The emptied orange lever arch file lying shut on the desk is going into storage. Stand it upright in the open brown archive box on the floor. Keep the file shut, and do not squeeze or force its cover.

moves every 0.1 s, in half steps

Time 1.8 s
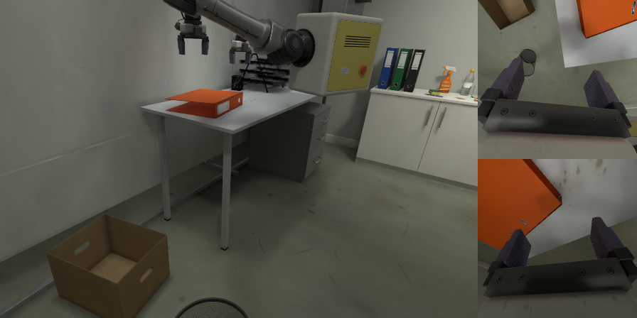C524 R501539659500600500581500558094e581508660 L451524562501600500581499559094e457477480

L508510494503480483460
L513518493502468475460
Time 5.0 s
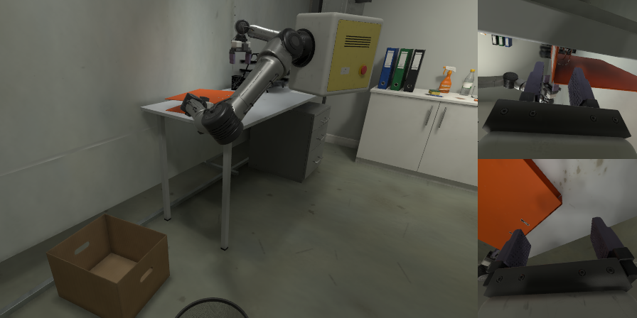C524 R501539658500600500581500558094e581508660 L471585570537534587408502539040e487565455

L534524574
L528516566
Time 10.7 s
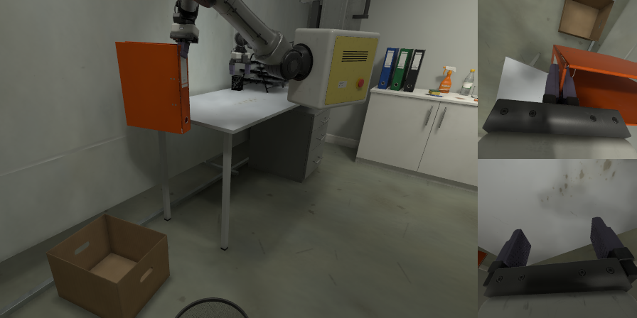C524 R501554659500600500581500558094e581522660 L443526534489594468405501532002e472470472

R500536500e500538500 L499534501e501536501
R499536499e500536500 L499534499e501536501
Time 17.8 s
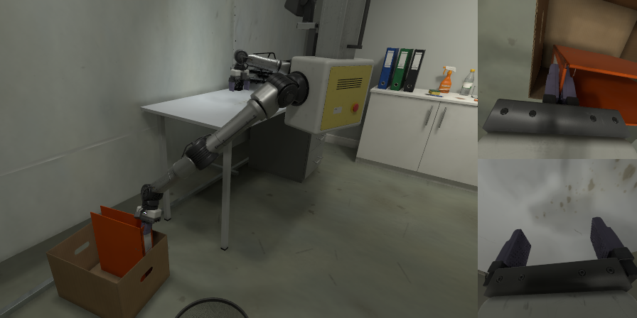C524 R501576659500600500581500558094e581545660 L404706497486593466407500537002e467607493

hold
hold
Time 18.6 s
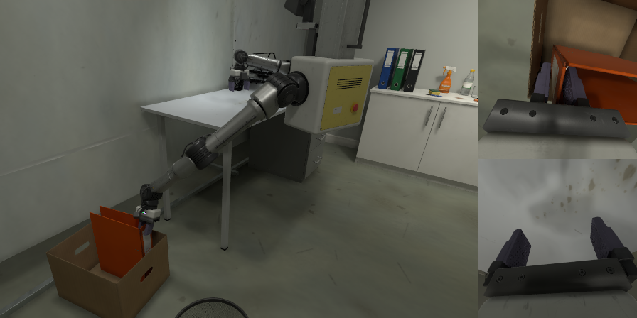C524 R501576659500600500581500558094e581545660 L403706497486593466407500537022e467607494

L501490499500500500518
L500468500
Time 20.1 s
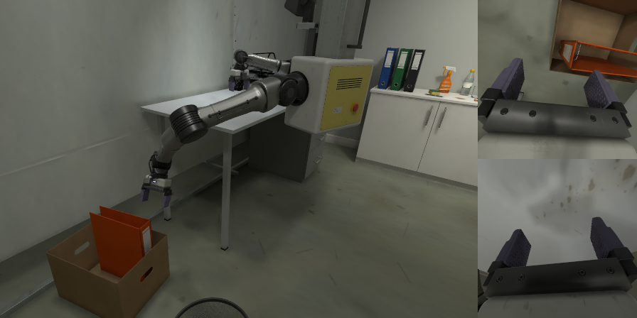C524 R501576659500600500581500558094e581545660 L416668498486593466407499537094e460570466

hold
L500500500
L501500501
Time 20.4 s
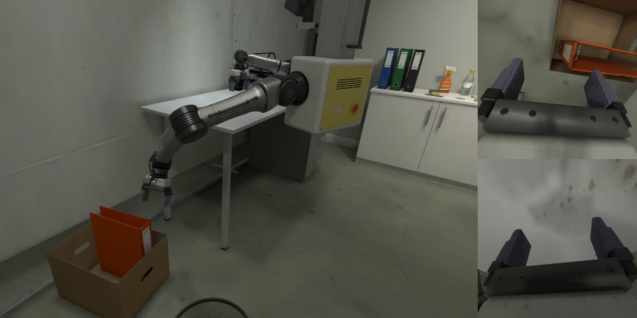C524 R501576659500600500581500558094e581545660 L416668498486593466407499537094e460570466

hold
hold
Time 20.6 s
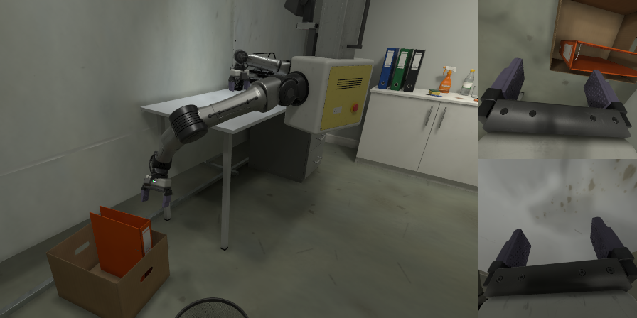C524 R501576659500600500581500558094e581545660 L416668498486593466407500537094e460570466

hold
hold
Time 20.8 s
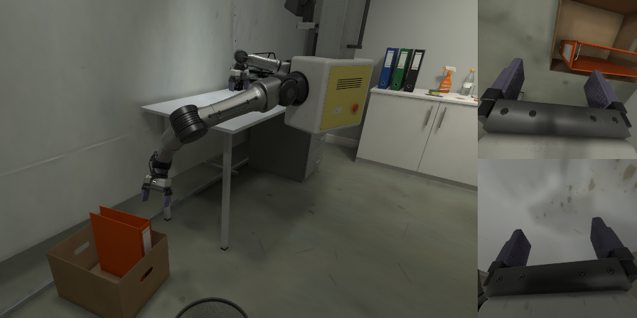C524 R501576659500600500581500558094e581545660 L416668498486593466407500537094e460570466

hold
hold
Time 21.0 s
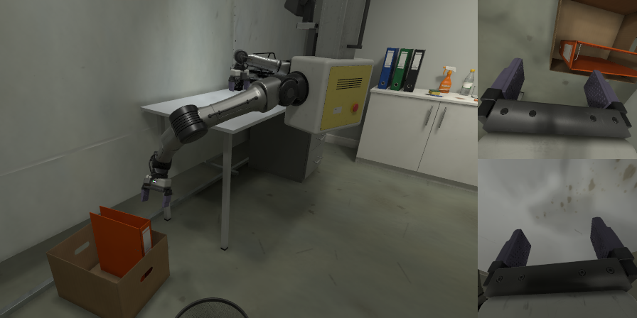C524 R501576659500600500581500558094e581545660 L416668498486593466407500537094e460570466

hold
hold
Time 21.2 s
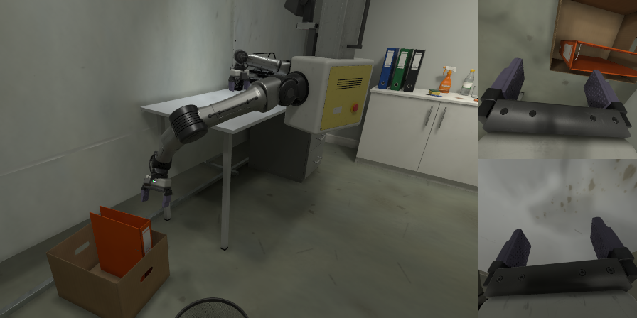C524 R501576659500600500581500558094e581545660 L416668498486593466407500537094e460570466

done
